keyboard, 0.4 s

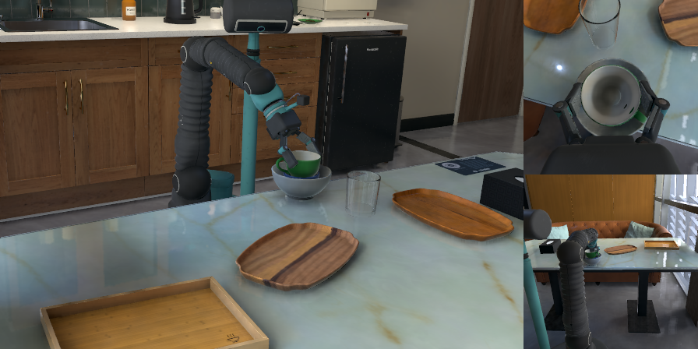R 131 497 1597, 52 72 -46, -66 -1 -75, 84. Camera 591, 1 32 95, 100 -5 0

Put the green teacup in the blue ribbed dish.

> f4 s1 z12
